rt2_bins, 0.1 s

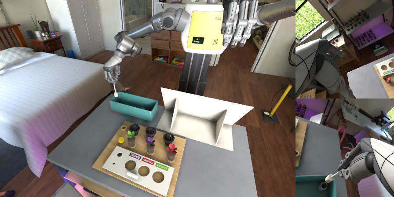R 431 -513 225, 1 1 -100, 77 -64 0, 0, tips 17 44 134, 26 53 135, 7 57 135, -11 43 68. L 674 -34 574, 0 0 -100, -100 0 0, 104, tips 9 10 133, 25 -112 135, 6 -113 135, -11 -113 131. Base. Camera 1154 -154 681, -78 -17 -60, -21 98 0

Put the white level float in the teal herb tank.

0 126 127 115 128 128 129 255 128 128 128 128 128 128 128 128 128 128 128 128 128 128 128 128 128 128 0 128 128 128 128 128 128 128 128 128 128 128 128 128 128 128
